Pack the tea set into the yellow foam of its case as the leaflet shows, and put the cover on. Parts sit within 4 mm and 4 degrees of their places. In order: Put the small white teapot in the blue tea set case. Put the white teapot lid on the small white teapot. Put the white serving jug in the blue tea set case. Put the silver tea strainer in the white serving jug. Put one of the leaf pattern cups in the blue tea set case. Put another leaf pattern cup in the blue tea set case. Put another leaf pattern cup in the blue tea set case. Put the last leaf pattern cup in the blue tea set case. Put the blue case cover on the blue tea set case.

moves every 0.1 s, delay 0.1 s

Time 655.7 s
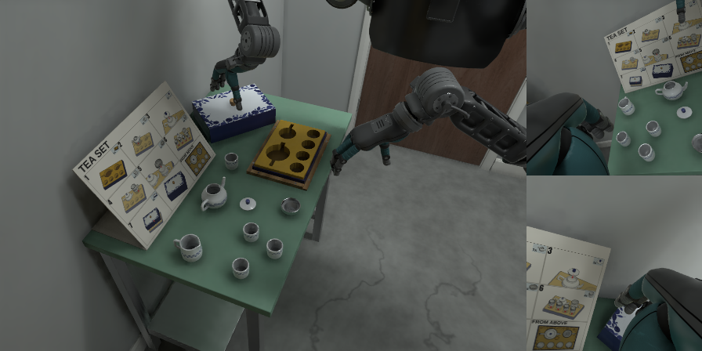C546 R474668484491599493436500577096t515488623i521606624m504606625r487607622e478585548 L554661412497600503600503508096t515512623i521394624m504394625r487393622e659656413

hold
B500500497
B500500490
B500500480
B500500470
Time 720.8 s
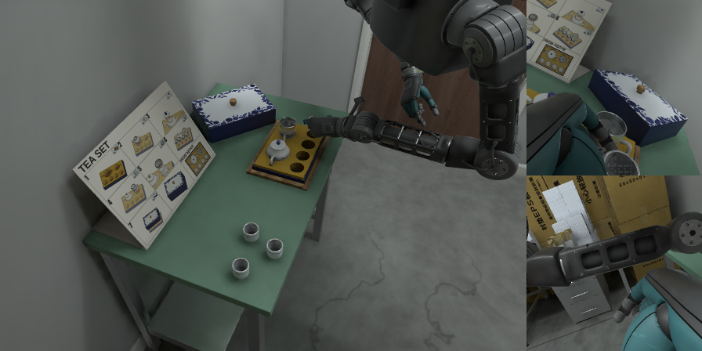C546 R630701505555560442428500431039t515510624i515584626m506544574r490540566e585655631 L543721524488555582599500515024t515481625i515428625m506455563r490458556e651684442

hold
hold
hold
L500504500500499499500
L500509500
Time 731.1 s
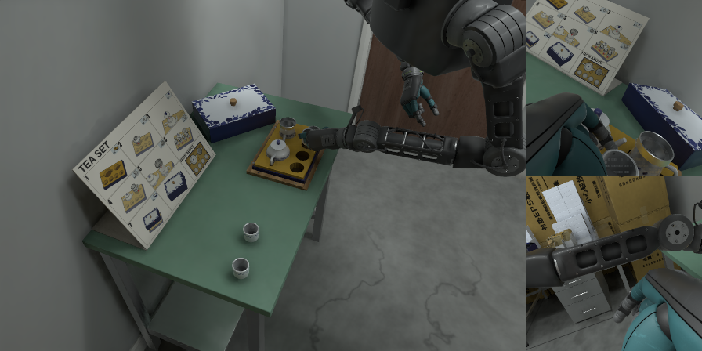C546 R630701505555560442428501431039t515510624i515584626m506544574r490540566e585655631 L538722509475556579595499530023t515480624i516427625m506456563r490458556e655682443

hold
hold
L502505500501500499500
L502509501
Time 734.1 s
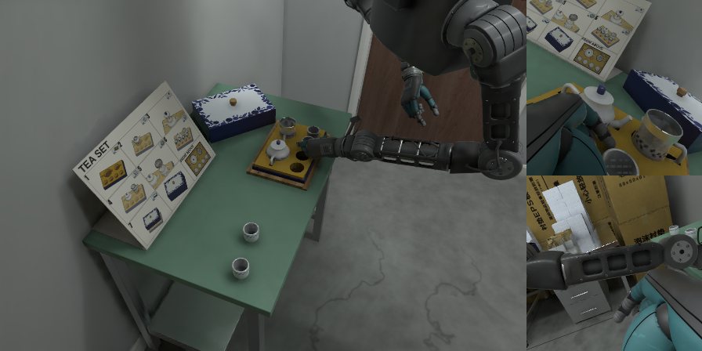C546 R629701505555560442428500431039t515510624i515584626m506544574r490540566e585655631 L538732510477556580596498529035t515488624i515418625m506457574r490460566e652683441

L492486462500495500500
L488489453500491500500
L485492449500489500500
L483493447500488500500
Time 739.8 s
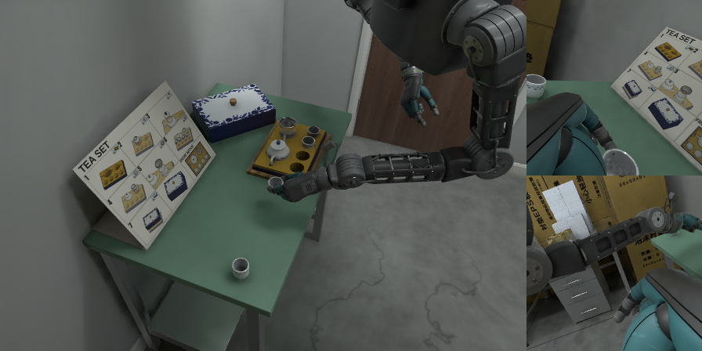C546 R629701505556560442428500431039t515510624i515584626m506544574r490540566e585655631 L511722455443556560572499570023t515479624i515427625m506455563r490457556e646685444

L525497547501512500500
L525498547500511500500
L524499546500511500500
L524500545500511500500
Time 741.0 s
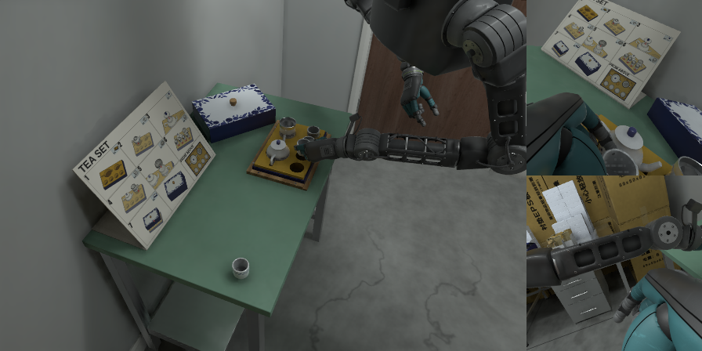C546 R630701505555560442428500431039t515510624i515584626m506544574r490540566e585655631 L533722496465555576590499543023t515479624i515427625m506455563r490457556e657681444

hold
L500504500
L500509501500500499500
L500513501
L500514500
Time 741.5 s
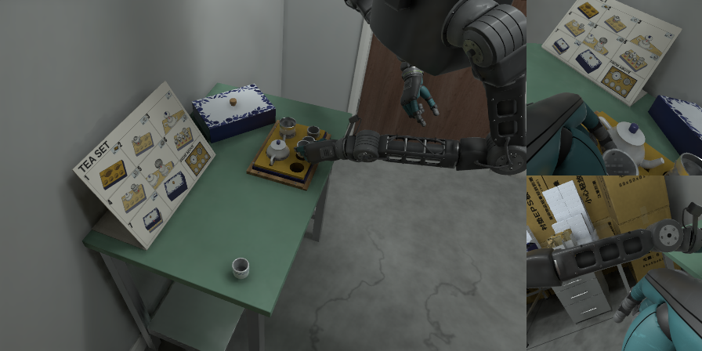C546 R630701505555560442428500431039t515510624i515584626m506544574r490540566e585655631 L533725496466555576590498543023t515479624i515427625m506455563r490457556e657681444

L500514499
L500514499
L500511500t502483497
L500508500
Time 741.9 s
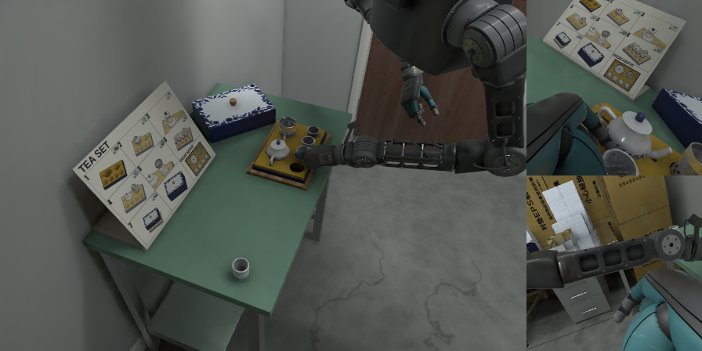C546 R630701505555560442428500431039t515510624i515584626m506544574r490540566e585655631 L533730496466555576590498543023t515479624i515427625m506455563r490457556e655682443

L500504500
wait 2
Lt501491499i501509499
Lt499500500i500500501
Lt500502500i500498500
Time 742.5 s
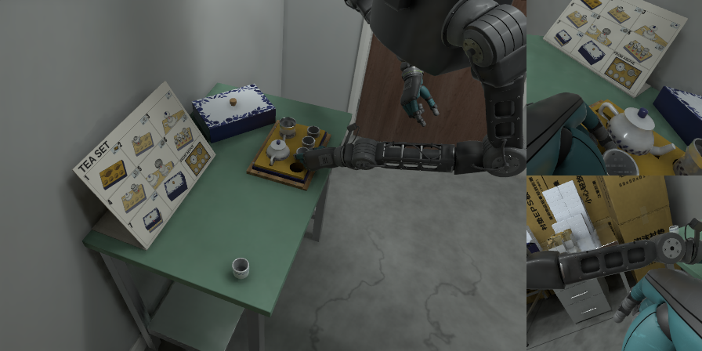C546 R629701505555560442428500431039t515510624i515584626m506544574r490540566e585655631 L533732496466555576590498543024t515480624i515427625m506455563r490457556e654682443

Lt500504500i500496500
Lt500508500i500492499m500501503r500501502
Lm500501506r500501505
Lt500504500i500496500r500501505
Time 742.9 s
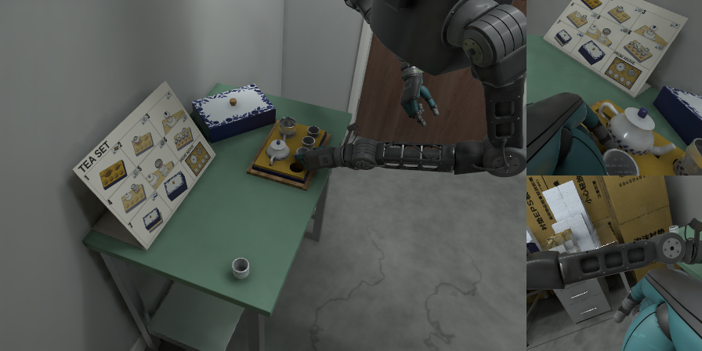C546 R629701505555560442428500431039t515510624i515584626m506544574r490540566e585655631 L533732496466556576590498543031t515484625i515422626m506455563r490457556e654682443

Lm500500506r500501506
Lt500499500m500500506r500501505
Li500501500r500501504
hold
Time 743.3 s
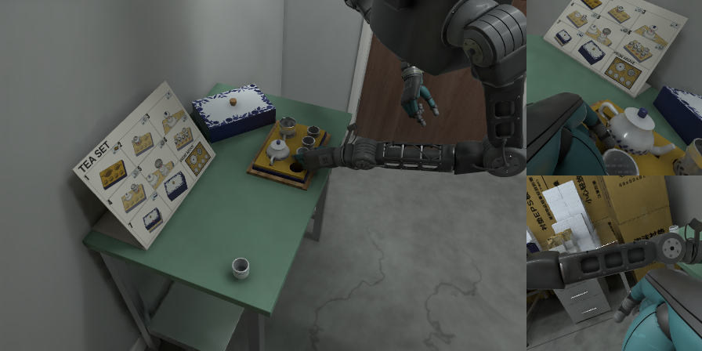C546 R629701505555560442428500431039t515510624i515584626m506544574r490540566e585655631 L533732496466556576590498543036t515488625i515418626m506456571r490459564e654682443

L500499500
Lr500500501
hold
Lm500501501
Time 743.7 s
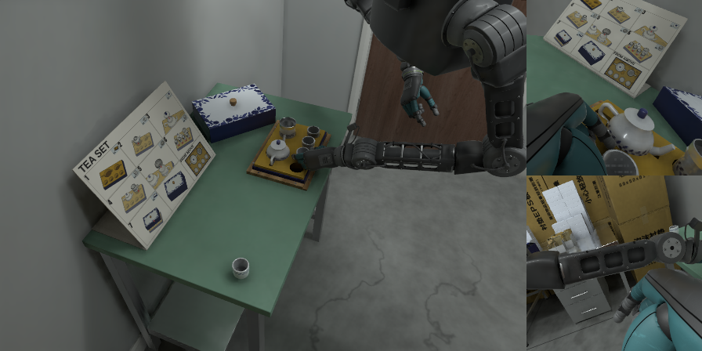C546 R629701505555560442428500431039t515510624i515584626m506544574r490540566e585655631 L533732496466556576590498543035t515488625i515419625m506456574r490460566e654682443

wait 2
L499494490
L498489478500499500500t500505500i500495500
L495487461500496500500
L491489452500492500500
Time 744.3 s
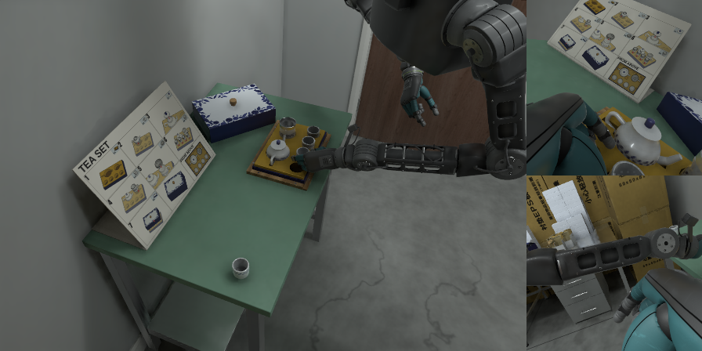C546 R629701505555560442428500431039t515510624i515584626m506544574r490540566e585655631 L532729491465556575590498544038t515490625i515416626m506457575r490460566e655681440

L488491447500489500500
L486493447500488500500
L485496447500488500500
L484497446499488501500
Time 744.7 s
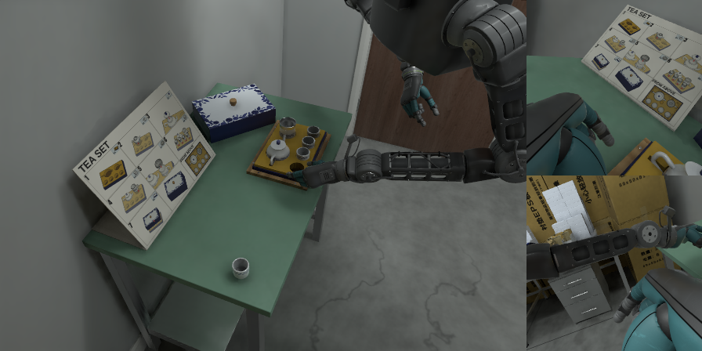C546 R630701505555560442428500431039t515510624i515584626m506544574r490540566e585655631 L527725469454555569582498556042t515492625i515414625m506457575r490460566e657680435

L483498446499487501500e494503498
L483498447500487500500e492504499
L483498447500488500500e489505501
L483499447500488500500e487506503
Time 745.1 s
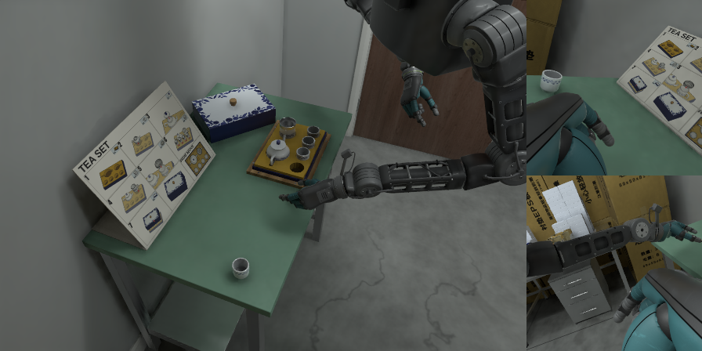C546 R629701505555560442428500431039t515510624i515584626m506544574r490540566e585655631 L520725446442555560571498570042t515492625i515414625m506457575r490460566e654681434

L482500447499487500500e484507504
L482500447499487500500e482508504
L482500447500488500500e479508504
L482500447500488500500e476508503
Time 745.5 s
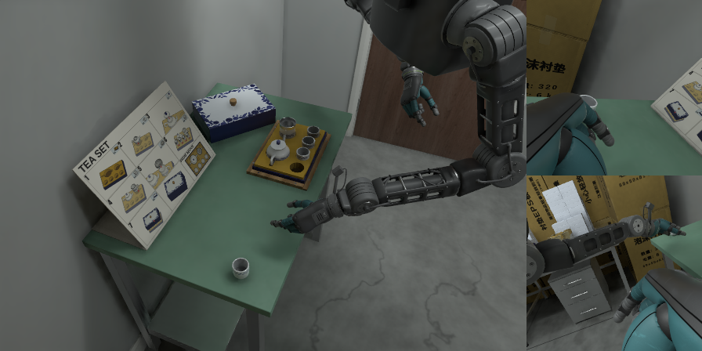C546 R629701505555560442428500431039t515510624i515584626m506544574r490540566e585655631 L513725424433556549558499581042t515492625i515414625m506457575r490460566e648683434

L481501448500487500500e474507503
L481501448499487500500e471507503
L482501450499488500500
L483501453499489500500
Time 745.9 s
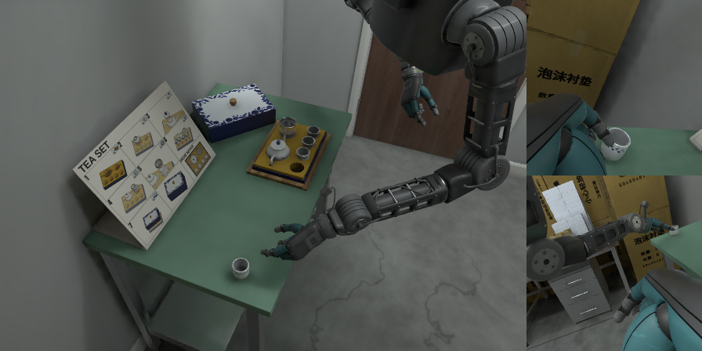C546 R629701505555560442428500431039t515510624i515584626m506544574r490540566e585655631 L505725402426556537544499590042t515492625i515414625m506457575r490460566e638686434

L487501463500491500500
L491501474500494500500
L495501487
hold
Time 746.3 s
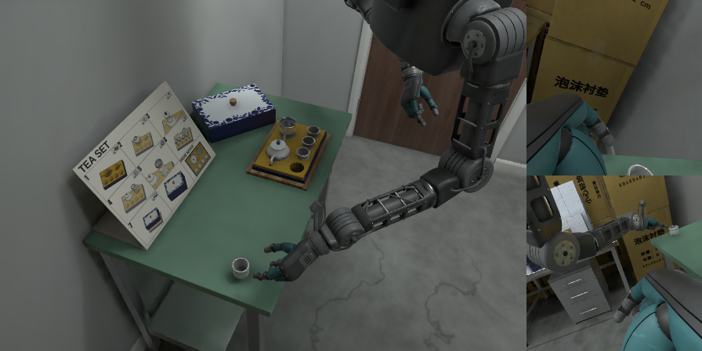C546 R629701505555560442428500431039t515510624i515584626m506544574r490540566e585655631 L500726388422556529534499594042t515492625i515414625m506457575r490460566e628687433

L500500500
L501500501500499500500
hold
hold
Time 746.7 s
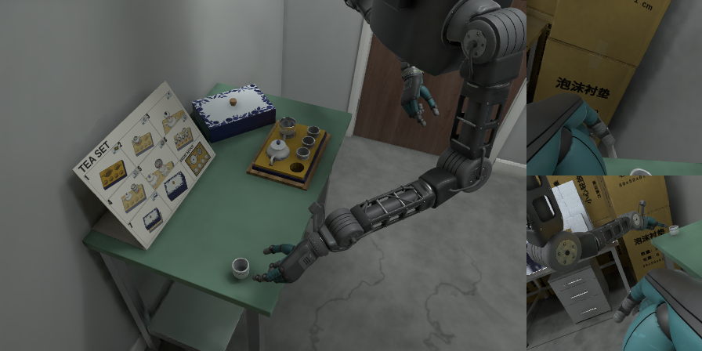C546 R630701505555560442428500431039t515510624i515584626m506544574r490540566e585655631 L500726387422556528533499594042t515492625i515414625m506457575r490460566e627687433

L493505502
L486510505
L479514508
L477515508t500495500i500505500
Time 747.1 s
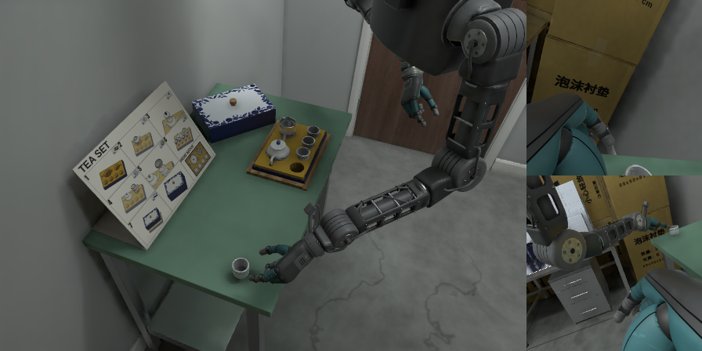C546 R629701505555560442428500431039t515510624i515584626m506544574r490540566e585655631 L496728388422556528533499594042t515492625i515414625m506457575r490460566e624687435

L480515507500500499500
L484512506i500505500
L489508505t501500500i500501500
L492505503t501494499i501507499m500500498r500500499
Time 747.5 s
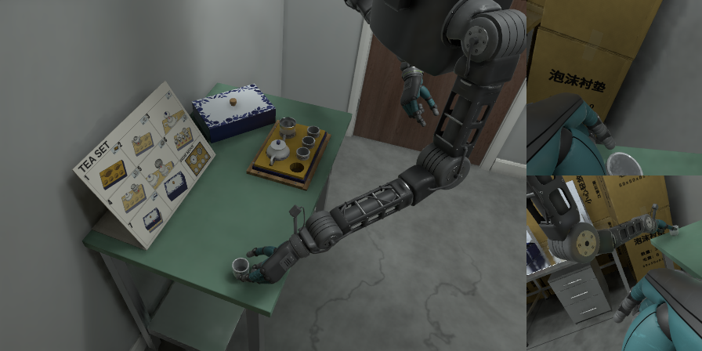C546 R629701505555560442428500431039t515510624i515584626m506544574r490540566e585655631 L488734391422556528533499594035t515488625i515419625m506457575r490460566e615688437

L496503501t500499500i500503500m500499500
Lt500492499i501509499m500500498r500500498
Lt500501500i500497500m500500501r500500501
Lt500496500i500504500r500500501
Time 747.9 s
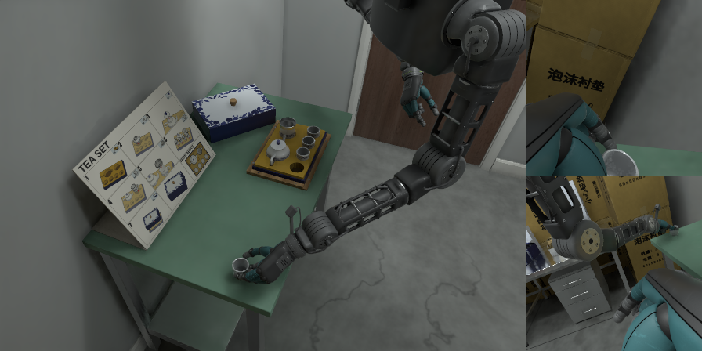C546 R629701505555560442428500431039t515510624i515584626m506544574r490540566e585655631 L487735392422556528533499594027t515483624i515426625m506456573r490460565e612687437

Lt500499500i500501500
Lt500492499i500509499m500500498r500500498
Lt501485498i502514498m500500497r500500497
Lt501483497i502516497m500500497
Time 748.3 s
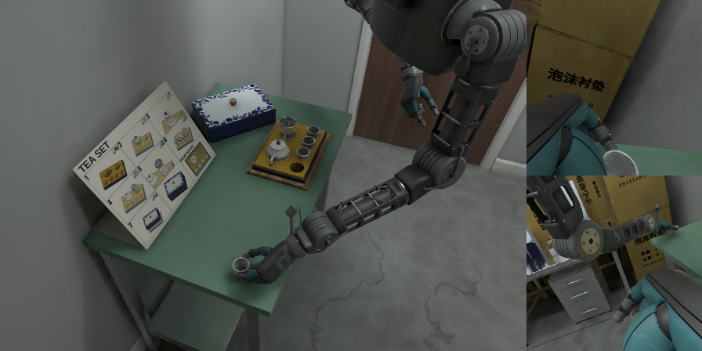C546 R629701505555560442428500431039t515510624i515584626m506544574r490540566e585655631 L487735392422556528533499594025t515481624i515427625m506457573r490460565e612687437

Lt501483497i502516497m500500497r500500497
Lt501483497i501517496m500500497r500500497
Lm500500497
Lm500500497r500500497
L500499501
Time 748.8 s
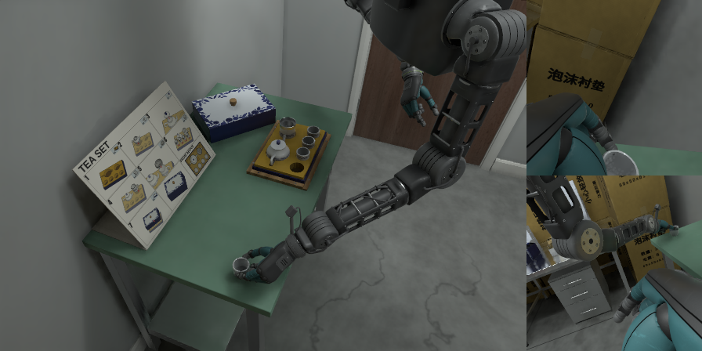C546 R629701505555560442428500431039t515510624i515584626m506544574r490540566e585655631 L487735392422556528533499594023t515481624i515428625m506457569r490459561e612687437

L502494503500501500500m500500497r500499497
L504488508500502500500
L509484518500504500500m500500497r500499498
L513483529500508500500
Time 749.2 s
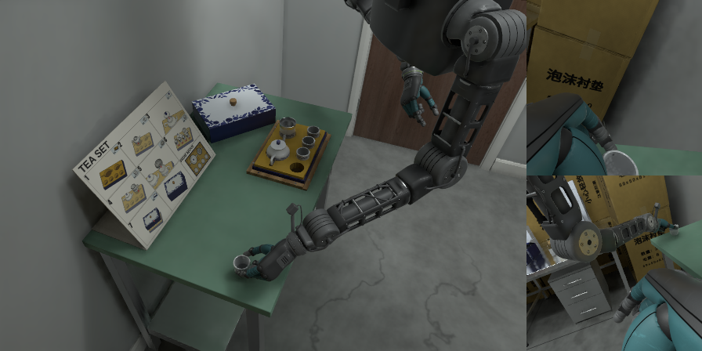C546 R629701505555560442428500431039t515510624i515584626m506544574r490540566e585655631 L487732393423556529534499594023t515481624i515428625m507457565r490459558e614688438

L518484539500511500500
L521485544500512500500m500499499r499499499
L522488549500513500500
L522491550500513501500e533495492
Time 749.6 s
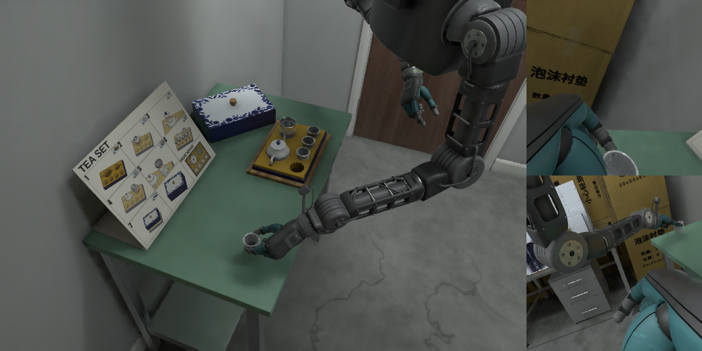C546 R629701505556560442428500431039t515510624i515584626m506544574r490540566e585655631 L494726408427557538546499589023t515481624i515428625m507456563r490458556e626688438

L522492549500513501500e531494490
L522493549500513500500
L522494549501513500500
L522495550501513500500
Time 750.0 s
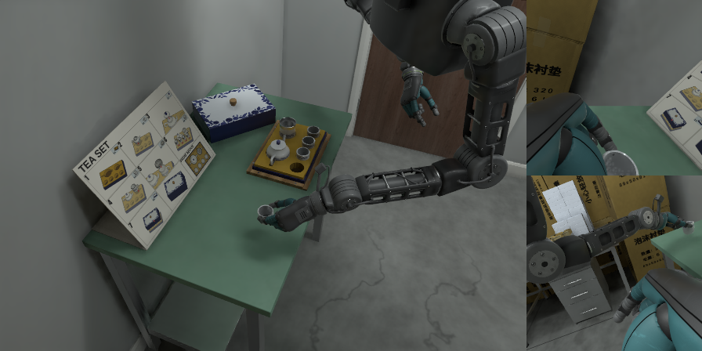C546 R630701505556560442428500431039t515510624i515584626m506544574r490540566e585655631 L504722429435557551561500579024t515481624i515428625m506456563r489457556e639686436

L522496549500513500500
L522497549500513500500
L522498549500513500500
L522499549500513500500
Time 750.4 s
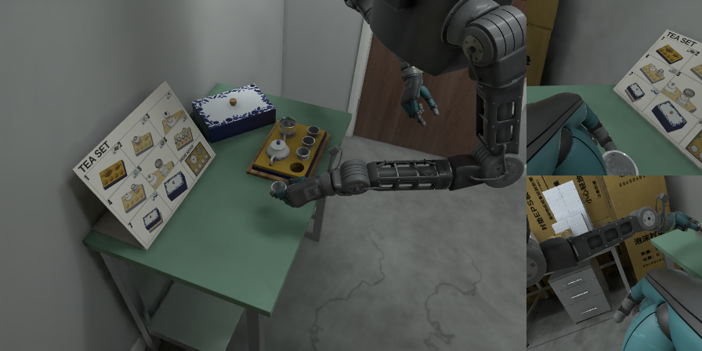C546 R629701505556560442428501431039t515510624i515584626m506544574r490540566e585655631 L513720450445556562574499567024t515481624i515428625m506456563r489457556e647683435

L521500549501513500500
L521501547501512500500
L518502541501511500500
L515504535500509500500
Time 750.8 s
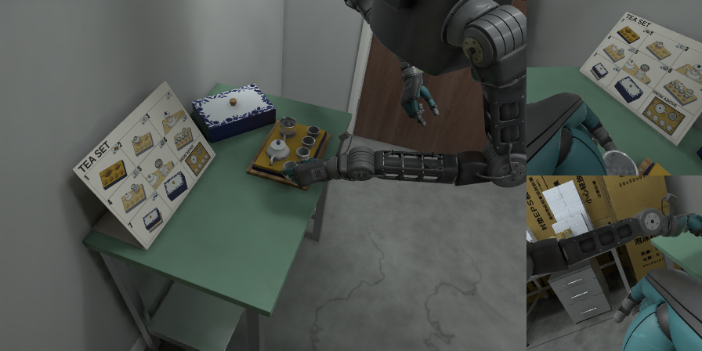C546 R629701505555560442428500431039t515510624i515584626m506544574r490540566e585655631 L522720470457556570585499553024t515481624i515428625m506456563r489457556e652681433

L510505525500507500500
L507507517500504500500
L504505508500502500500
hold
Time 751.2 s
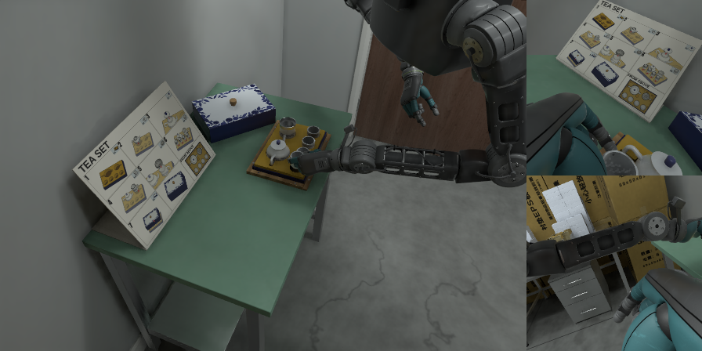C546 R629701505555560442428500431039t515510624i515584626m506544574r490540566e585655631 L527722482464556574589499545024t515481624i515428625m506456563r489457556e653681433

hold
hold
Lt500483496m500499500
hold
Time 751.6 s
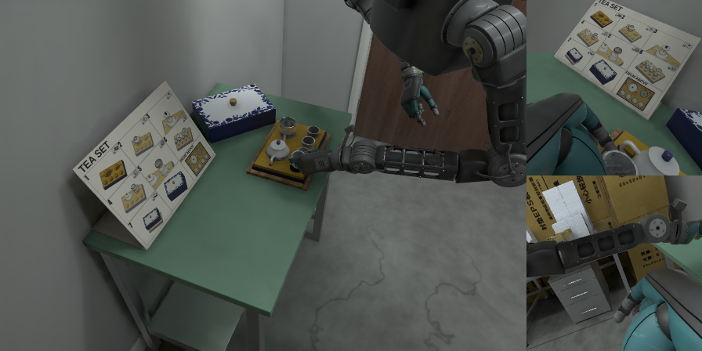C546 R629701505555560442428500431039t515510624i515584626m506544574r490540566e585655631 L528723482464556575590499544024t515481624i515428625m506456563r489457556e653681433

L499504500501500501500
L498508500
L498511499501500501500
L499513500
